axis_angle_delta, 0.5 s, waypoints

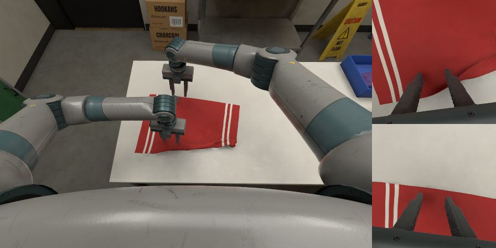R 652 34 854, 0 0 -100, -13 -99 0, 50. L 410 66 839, 0 -1 -100, -13 -99 1, 49. Base. Head 0 63. Camera 120 1 1562, 45 0 -89, 0 -100 0

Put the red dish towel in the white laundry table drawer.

right position: -0.3 0.2 -2.2; rotation: 0.34 -0.84 0.42 0.2
left position: -2.1 0.2 -2.0; rotation: -0.45 0.85 0.26 0.1
base: 0.0 0.0 0.0
